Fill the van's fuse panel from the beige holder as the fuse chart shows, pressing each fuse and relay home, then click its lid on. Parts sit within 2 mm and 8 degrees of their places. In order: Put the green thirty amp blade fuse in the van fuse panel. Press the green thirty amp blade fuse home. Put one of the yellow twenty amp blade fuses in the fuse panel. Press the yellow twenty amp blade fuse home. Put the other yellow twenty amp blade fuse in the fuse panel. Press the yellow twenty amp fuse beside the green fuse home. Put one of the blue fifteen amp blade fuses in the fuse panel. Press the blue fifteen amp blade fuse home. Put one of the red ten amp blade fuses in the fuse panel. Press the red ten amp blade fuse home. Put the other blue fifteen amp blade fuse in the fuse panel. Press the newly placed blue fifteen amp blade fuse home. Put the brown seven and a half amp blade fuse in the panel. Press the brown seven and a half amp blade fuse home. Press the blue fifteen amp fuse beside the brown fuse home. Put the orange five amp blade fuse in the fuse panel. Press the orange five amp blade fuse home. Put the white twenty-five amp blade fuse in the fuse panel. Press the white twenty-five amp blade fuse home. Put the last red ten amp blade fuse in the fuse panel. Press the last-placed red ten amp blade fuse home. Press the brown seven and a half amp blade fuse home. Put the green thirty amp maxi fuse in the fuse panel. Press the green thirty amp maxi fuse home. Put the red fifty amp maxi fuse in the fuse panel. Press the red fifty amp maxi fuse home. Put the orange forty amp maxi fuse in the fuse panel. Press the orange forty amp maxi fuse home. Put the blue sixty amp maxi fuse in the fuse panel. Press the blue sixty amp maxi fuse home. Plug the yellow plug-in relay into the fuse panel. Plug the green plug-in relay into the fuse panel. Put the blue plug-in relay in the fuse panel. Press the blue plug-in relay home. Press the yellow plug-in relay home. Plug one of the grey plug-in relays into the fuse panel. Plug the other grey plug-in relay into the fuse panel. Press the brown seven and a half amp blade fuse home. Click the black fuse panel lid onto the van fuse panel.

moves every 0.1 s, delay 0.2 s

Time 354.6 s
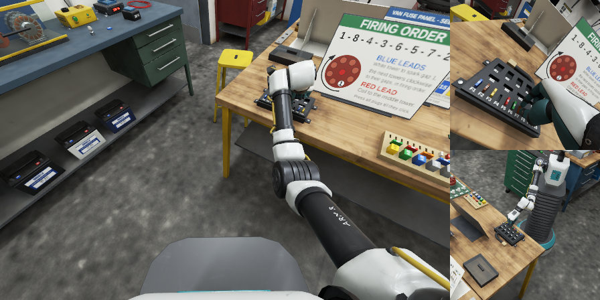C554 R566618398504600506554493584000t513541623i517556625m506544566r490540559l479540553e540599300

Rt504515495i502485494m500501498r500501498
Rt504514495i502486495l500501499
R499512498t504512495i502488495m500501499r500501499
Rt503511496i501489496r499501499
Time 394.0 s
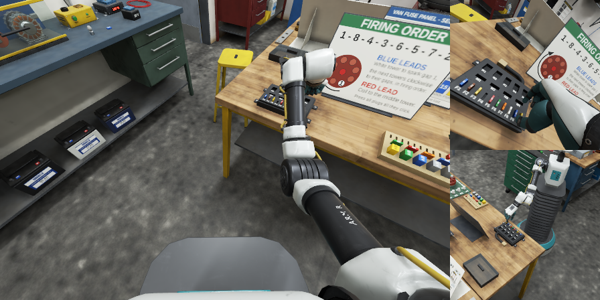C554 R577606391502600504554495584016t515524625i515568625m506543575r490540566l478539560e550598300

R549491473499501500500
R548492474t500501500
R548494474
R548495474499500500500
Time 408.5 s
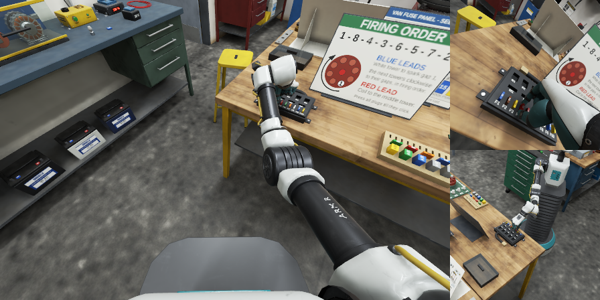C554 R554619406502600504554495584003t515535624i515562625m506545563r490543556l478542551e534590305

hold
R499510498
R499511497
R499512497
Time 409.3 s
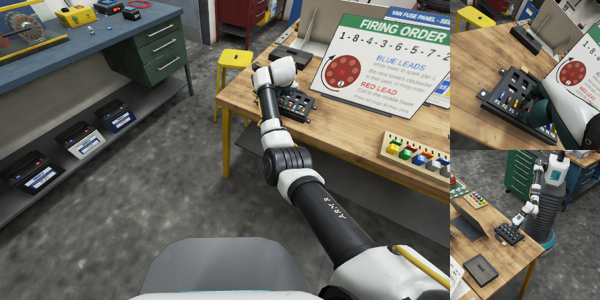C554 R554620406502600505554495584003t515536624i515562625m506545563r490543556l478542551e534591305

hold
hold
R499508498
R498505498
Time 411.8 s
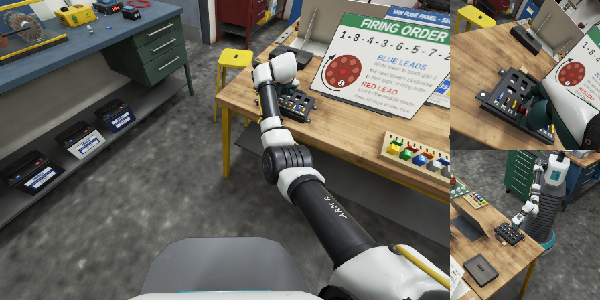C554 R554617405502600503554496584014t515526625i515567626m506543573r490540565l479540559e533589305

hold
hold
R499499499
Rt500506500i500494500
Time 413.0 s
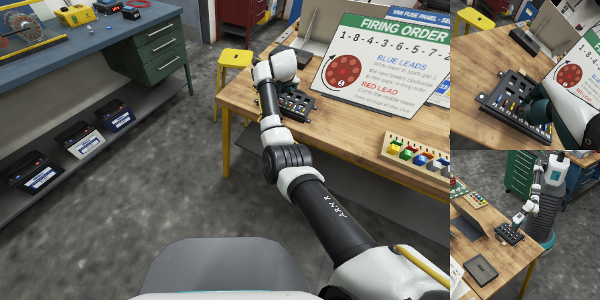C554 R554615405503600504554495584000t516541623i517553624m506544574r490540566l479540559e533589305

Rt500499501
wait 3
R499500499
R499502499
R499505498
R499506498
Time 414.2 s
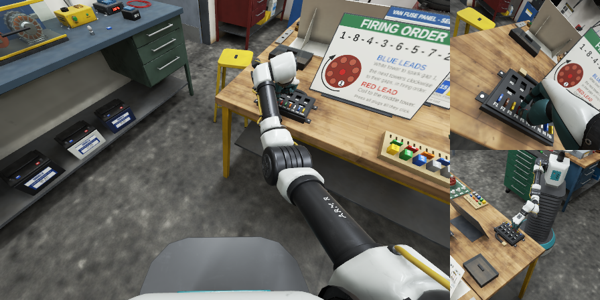C554 R554617406503600505554494584000t515538625i517555625m506544575r490540566l479539559e533590305

hold
hold
Ri499503501
hold
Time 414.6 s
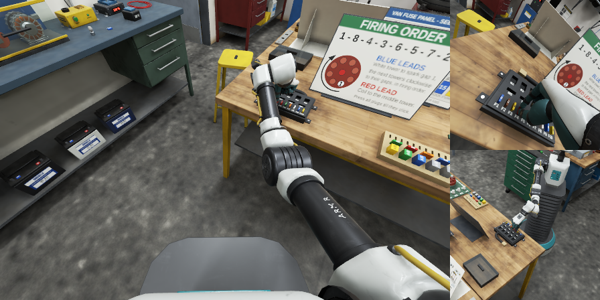C554 R554617406503600507554492584000t515538624i516554625m506544575r490540566l479539559e534590305

R500516496
Ri499504501
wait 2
R501517496i499504501
R501517495i499505501
R501517494
hold
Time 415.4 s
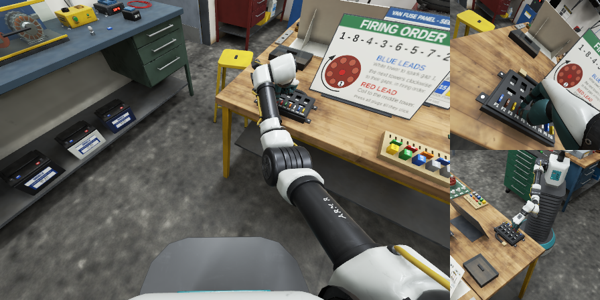C554 R554617406503600507554492584000t515538624i516554625m506544575r490540566l479539559e534591305

R500515497
R500515498t500498500
R501515499i499504502
R502515499
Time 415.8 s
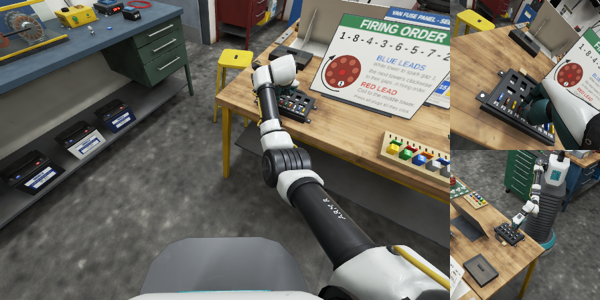C554 R554617406503600507554492584000t515539624i516556625m506544575r490540566l479539559e534591305

hold
R501515497
Ri498508501
R500516496
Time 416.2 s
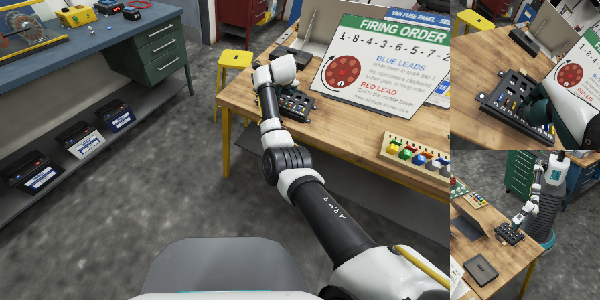C554 R555617406503600507554493584000t515537624i516553625m506544575r490540566l479539559e534590305

Ri498508502
Ri498508502
Rt501505499i500498499m500500499r500500499
Rt501513496i502488495m500500497r500500497l500501498
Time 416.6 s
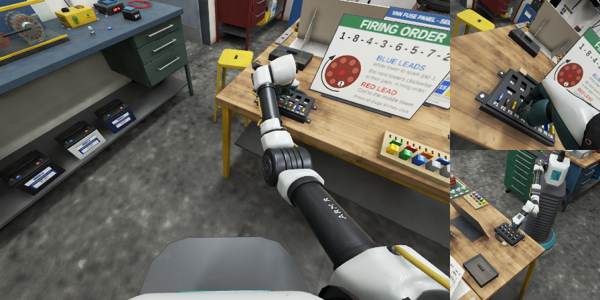C554 R555617406503600507554492584000t515538624i516554625m506544575r490540566l479539559e534591305

Rt502517494i503483493l501500497
R500513497t502517493i503483493m500500497r500500497l501501497
R500509498t502516494i502488495m500500497r500500497l501501497
R500504498t502514495i502491496m500500497r500500497
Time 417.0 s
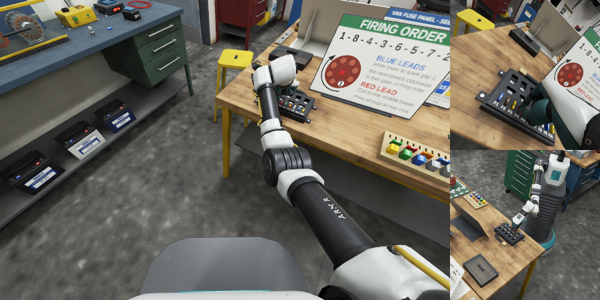C554 R555618406503600506554493584000t515540624i517550623m506544572r490540563l479539557e534591305

R500499499t501511496i501493497m500500497r500500497l500500498
R499494499t501508497i501496498m500500497r500500497l500500498
R496491500t501506498i500498499m500500497l500500498
R492489501t501504499i500499500m500500497r500501498l500501498
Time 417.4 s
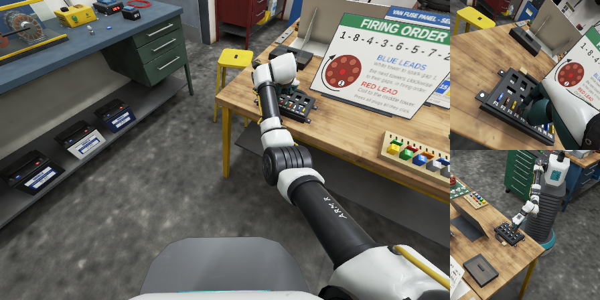C554 R554617405503600504554495584000t515539624i517550624m506544568r490540560l479540554e533590305

R487493502t500498501i499505502m500500503r500500504l500498504
R485496502r500500504l500499503
R484497503
R485498503m500500502r500500502l500500502
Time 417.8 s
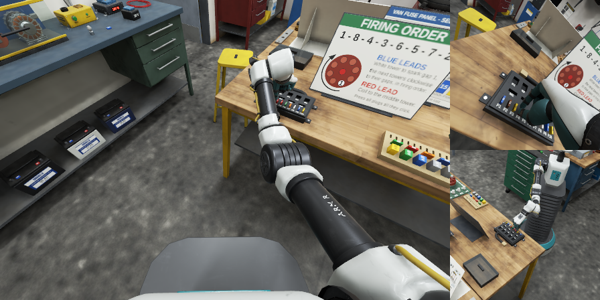C554 R550615406503600504554495584000t515539624i516555626m506544569r490540562l479539556e531587305

R487499503m500500502r500500502
R490501502m500500502r500500502
R494502500m500500502r500500502l501500502
R497504499m500500503
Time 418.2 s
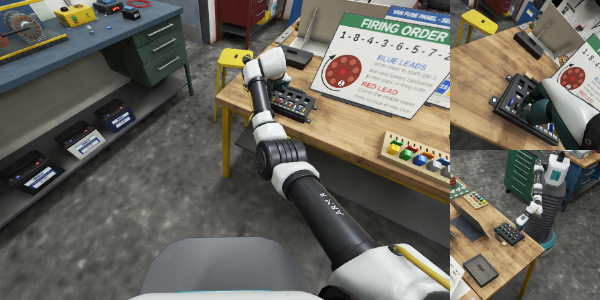C554 R545615408503600504554495584000t515538624i516556626m506544571r490540564l478539557e528585306

R499505499r500500502
R499506498l500500501
R499505498
R498507497
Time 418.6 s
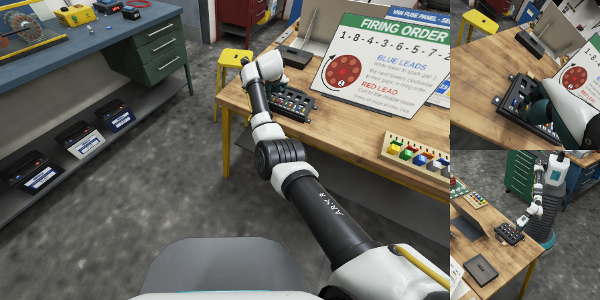C554 R545617408503600505554494584000t515538624i516555626m506544574r490540566l479539559e528586306

R498508497
R498509496
hold
R498510495
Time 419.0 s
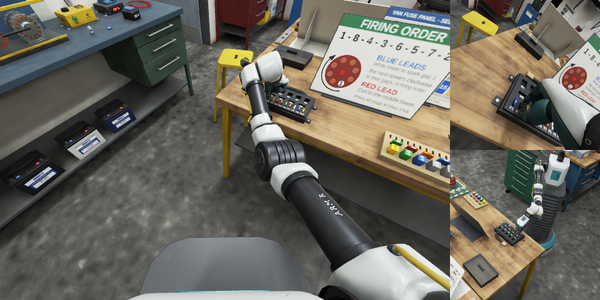C554 R545617408503600506554493584000t515538624i516556626m506544574r490540566l479539560e528586306

hold
Ri500500499
hold
hold
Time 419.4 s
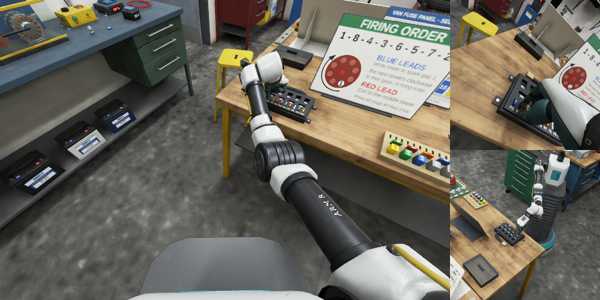C554 R545617408503600507554493584000t515538624i516557626m506544574r490540566l479539560e528587306

R498509495i500498500
hold
R498509494
R498509493
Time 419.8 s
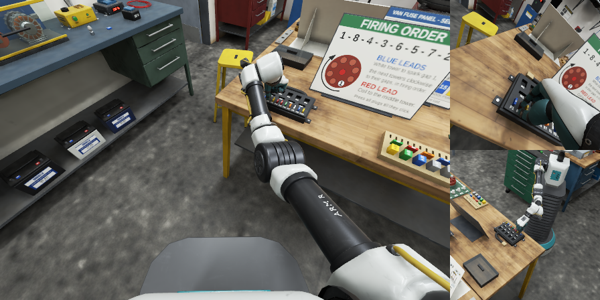C554 R544617408503600507554493584000t515538624i516558626m506544574r490540566l479539560e528587306

Ri500496499
R498509495
Ri501494499
Ri501493498
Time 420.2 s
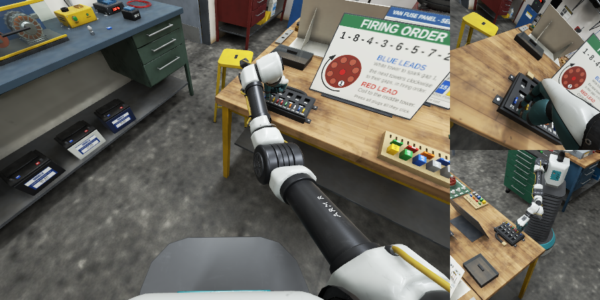C554 R544617407503600507554492584000t515538624i516559626m506544574r490540566l479539560e528588305

hold
R499508496i501492498
R500504498
R501501499i501491497
R500498499
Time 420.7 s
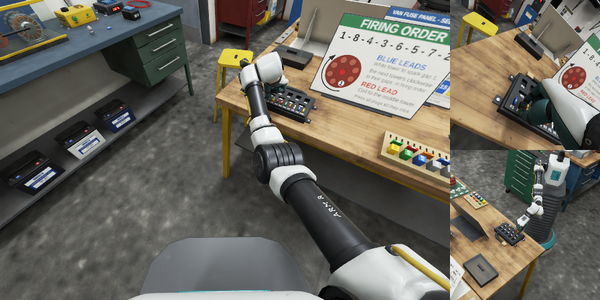C554 R544617407503600507554493584000t515538624i516558626m506544574r490540566l479539560e528588305

R499496498
hold
R499498498i499502501
R499502498i499504502
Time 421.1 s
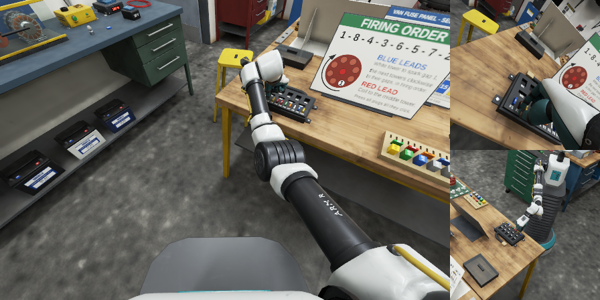C554 R544616407503600504554495584000t515538624i517551624m506544574r490540566l479539560e528586305

R499505498
R500506499i499503501
R501507500i499504501
R501507501i499505501
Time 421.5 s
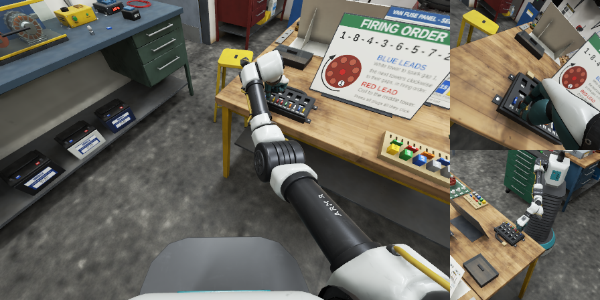C554 R544617407503600505554494584000t515538624i517552625m506544574r490540566l479539560e528587306

R502507500i499506501
R502507499i499507502
R501507498i499508502
R499507499i498509503
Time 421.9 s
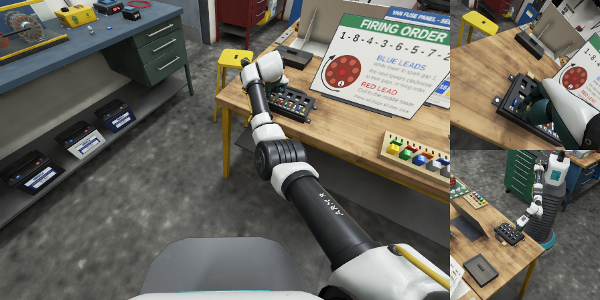C554 R545617409503600505554494584000t515538625i517551624m506544574r490540566l479539560e529586306

Ri498510503
R501507498i498510503
Ri499509502
R501507497
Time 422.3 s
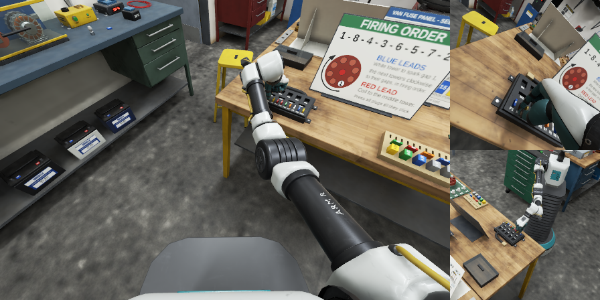C554 R545617409503600506554494584000t515538624i516554625m506544574r490540566l479539560e529585307

R499507497i499508502
hold
hold
hold
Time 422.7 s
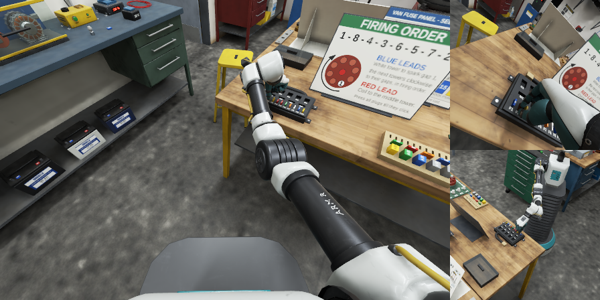C554 R545617409503600506554493584000t515538624i516557626m506544574r490540566l479539560e529586307

R499508497
R499509496i499506501
hold
R498510496
R498510495i499504501
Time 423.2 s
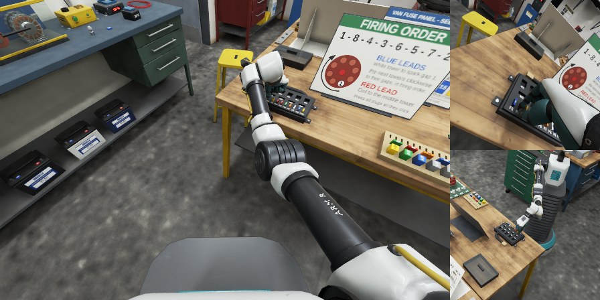C554 R545617409503600506554493584000t515538624i516558626m506544574r490540566l479539560e529586307

hold
Ri499502500
R499511496i499501500
Ri499500500
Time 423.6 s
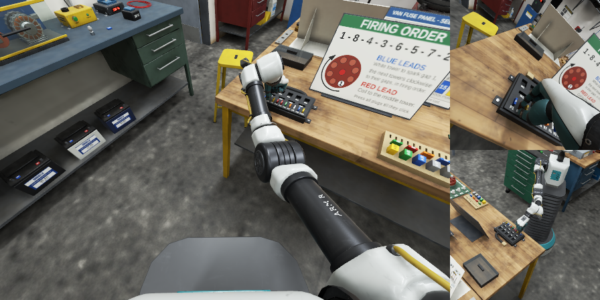C554 R545617408503600507554493584000t515538624i515560626m506544574r490540566l479539560e528587306

Ri500499500
Ri500498500
R499509497
R500505498i500497500
R501502498i500497499
R501498499i500497499
R500495499i500497499
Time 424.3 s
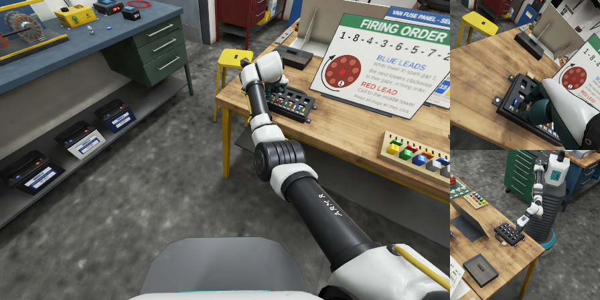C554 R545617408503600506554493584000t515538624i516558626m506544574r490540566l479539560e528586306

R499493499
R500492500497500501500t500489500i499510500
R501495503492500504500i499511500
R502496506489500505500
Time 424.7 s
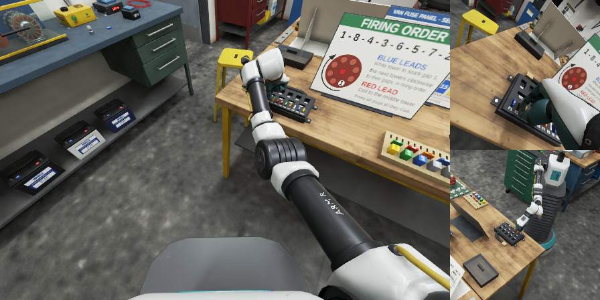C554 R545616408503600503554496584000t515536625i516557625m506544574r490540566l479539560e528584307

R503497505489500505500
R501497502492500503500
Re504452508
R499498496
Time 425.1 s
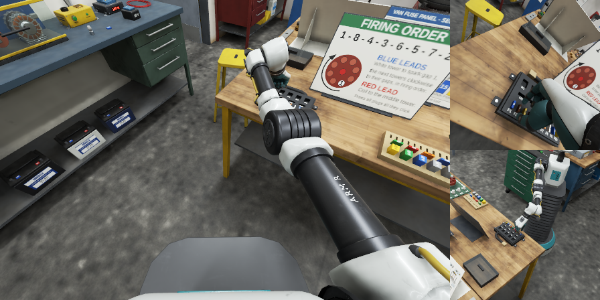C554 R546615410496599489554511584012t515527624i515566625m506544574r490540566l479539560e531562314

hold
R500499497
hold
hold
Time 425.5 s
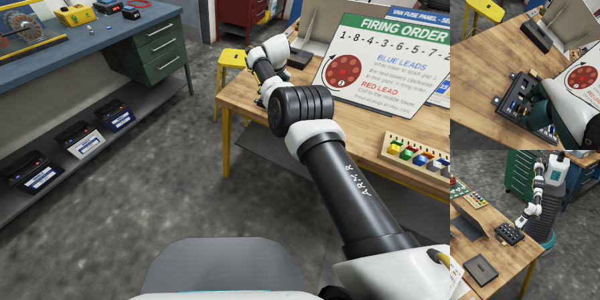C554 R546615410496599488554512583013t515527624i515566625m506544574r490540566l479539560e532556315

hold
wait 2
R498499499502499500500e500521497
R499500498505500499500e499545492
R499502495506500498500
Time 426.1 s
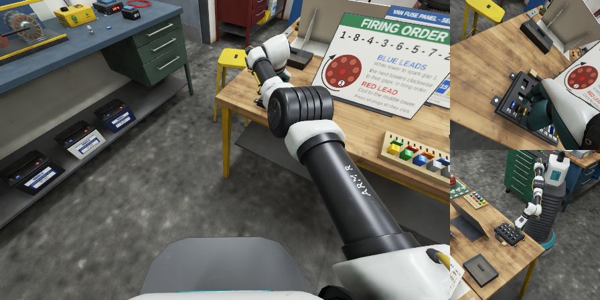C554 R546615410496599489554511584013t515527624i515566625m506544574r490540566l479539560e532559314

R500500495507500498500
R499499496507500498500
R499503497
R499505499
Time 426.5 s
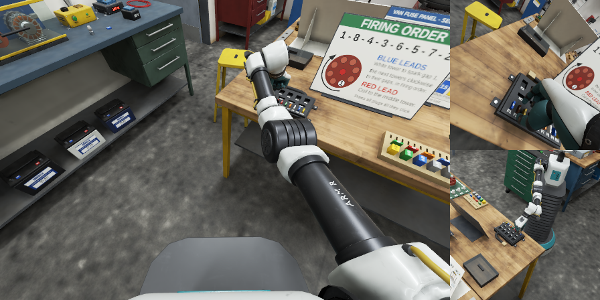C554 R546616410498600497554503584013t515527624i515566625m506544574r490540566l479539560e531574311

R499506499
R499504499
R499502498
R499500499
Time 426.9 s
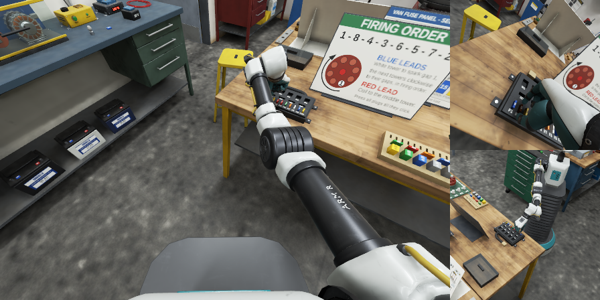C554 R546619410499600499554501584013t515527624i515566625m506544574r490540566l479539560e530579309

hold
R499499499
hold
R499499498t500506500i500495500
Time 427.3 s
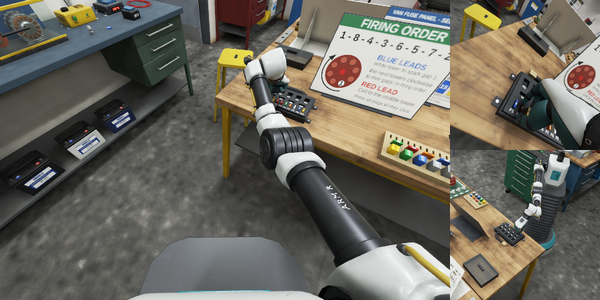C554 R546619410499600499554501584013t515527624i515566625m506544574r490540566l479539560e530579309

hold
Ri500495500
Rt500505500i500500499
Rt500502499i501495499
Rt501508497i502488497m500500498r500501498l500501498
Rt502514495i503482495m500500497r500500497l501500497
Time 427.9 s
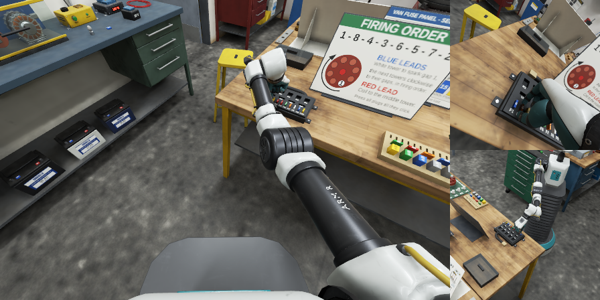C554 R546620410499600499554501584006t515533625i515564626m506544574r490540566l479539560e530579309

Rt501516495i503480493m500500497l501500497
Rm500500497r500500497l501500497
Rm500500497r500500497
Rm500500497l500500498
Rt502516495m500500497r500500497l500500498
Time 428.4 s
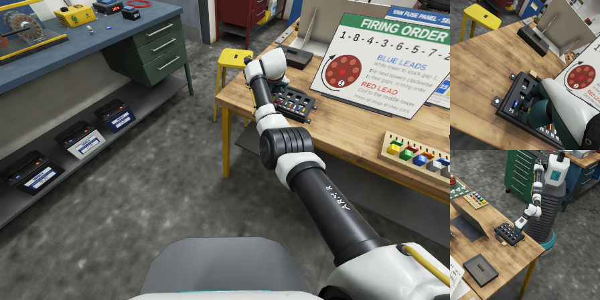C554 R546620410499600499554501584004t515534624i515562626m506544570r491540563l479539556e530579309

hold
R499498498t502518493i504479492m500500497r499500497l500501498
R499498498503500498500t503523491i505475489m500500497r499501498l500501498
R499497498506500496500i505474489m500500497
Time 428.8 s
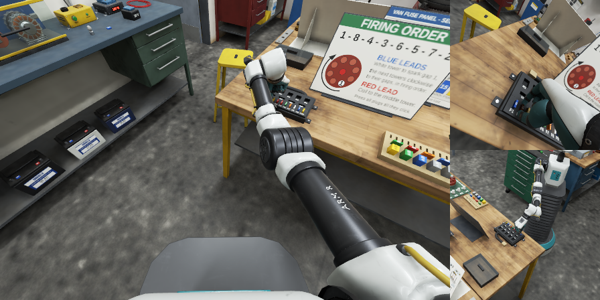C554 R546620410499600499554501584004t515534624i516562626m507544567r491540559l479540553e530579309

R498496498508500495500i505474489m500501497r500501499l500501499
R499496498507500496500r500501499
R499496498505500497500
hold
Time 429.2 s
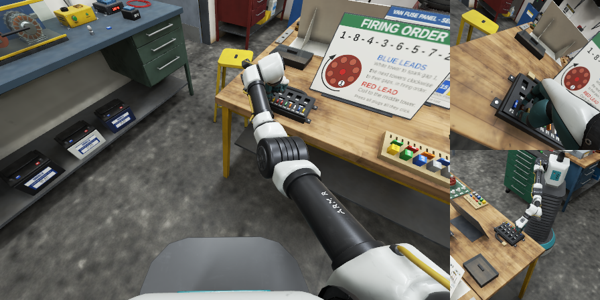C554 R546619410504600508554491584005t515534624i515562625m507545563r490541557l478541552e529586306

R499500498t502523491r500501499l500501499
hold
hold
R499498499t503519492i504480491m500500501r500501500l500500501
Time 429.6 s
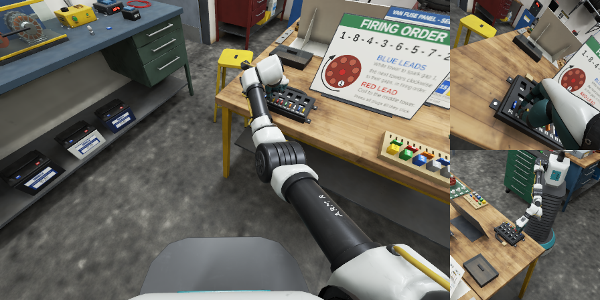C554 R546618410506599510554488584000t515537623i516558625m507545562r490542556l478542551e529587305

R499495498t501508497i502490496m500499505r500498502l500500503
R499492499498500501500t500496500i499502499m500499509r500499505l500499505
R499488499496500503500t499491501i497505500m500501508r500498509l501498504
R501486498495500503500t499491502i498506501m500500503l500499503
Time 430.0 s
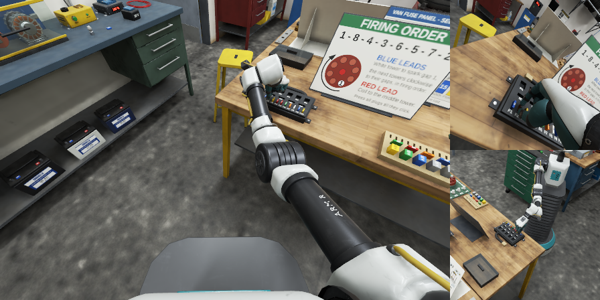C554 R546618410506599509554489584000t516537623i518559625m507544565r490541558l478542553e528587305

R502487497496500503500t499494501m499500502
R501491498t499498500l500500502
Rm500500502
Ri500499500m500500502
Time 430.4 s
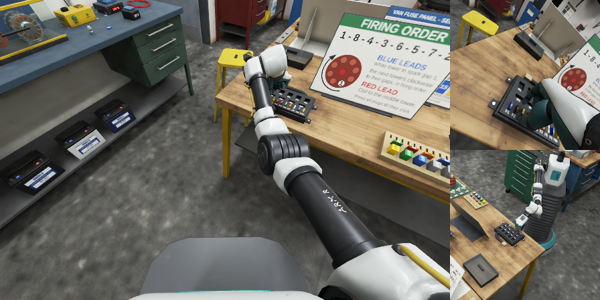C554 R547614409501600504554496584011t515528624i515565626m506544572r490540566l478540556e530583308

Rl501499502
Rm500499501l500500501
R498500499t500504501i500494500l501499501
R496503499501500499500
R495504499t500505500i500493500
Rt500506500
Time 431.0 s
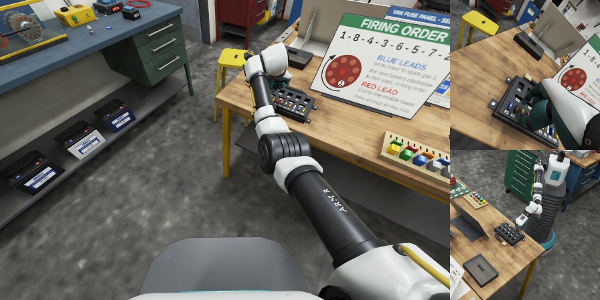C554 R546614409501600504554496584007t515530625i515562626m506543574r490540566l479539559e529582308

R499500499t501504499i501496499
R500502498t501508498i502492497m500500498r500501498l500500499
R500503498t500502500i500499500m500500501r500501500l500500501
R500503499m500500501r500500501l500500501
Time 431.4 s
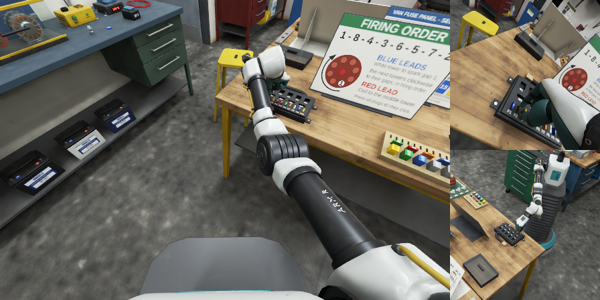C554 R545615410502600504554495584000t515536624i516555625m506543574r490540566l479539559e529583307

R500502500i499503501
R500502500
R500503500
R500505500
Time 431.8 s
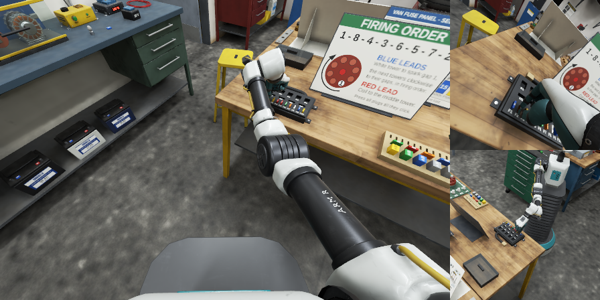C554 R546617410502600504554495584000t515538625i516555626m506543574r490540566l479539560e529583307

R501506500
R501507500t500502499
R501507499
R501507499
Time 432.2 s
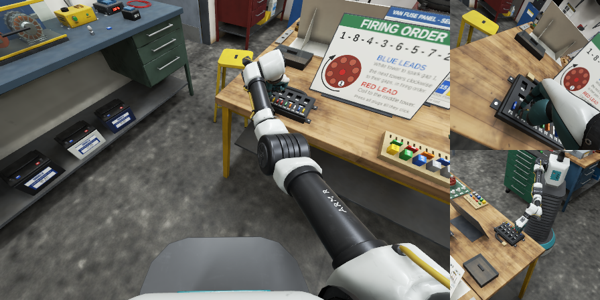C554 R546618411502600505554495584000t515536625i516556626m506543574r490540566l479539560e530582308

Rt500505499
R499506499
Rt501507499
hold
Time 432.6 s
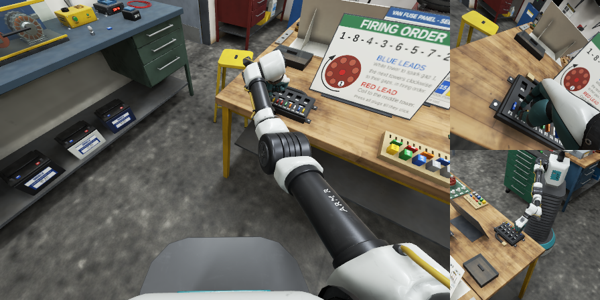C554 R547618411502600505554494584001t515534625i516556626m506543574r490540566l479539560e530582309

R500505498t501509498i500499500
Rt501510498
R501505498t501510497
R501505498t502511497i501498499
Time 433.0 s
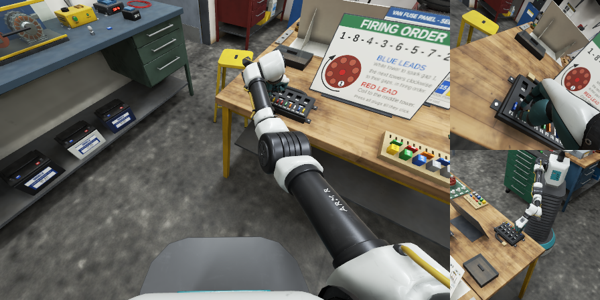C554 R546618411502600505554495584001t514534625i516557626m506543574r490540566l479539560e530582309

Ri500498499
Rt502511496i500497499
R501503498t502512496
R500502498
R500500499t502513496i501496499
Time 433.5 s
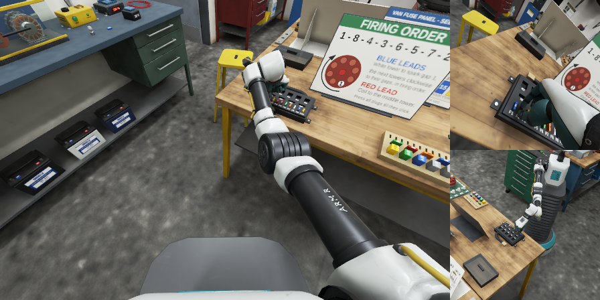C554 R546619411502600505554495584000t514535625i516557626m506543574r490540566l479539560e530582309

R500499499t501508498i501495499r500500499
R500498499t501510497i501491497m500500498r500500498l500500498
Rt501509497i501492497
Rt500503499i500498499m500500499r499500500l500500499
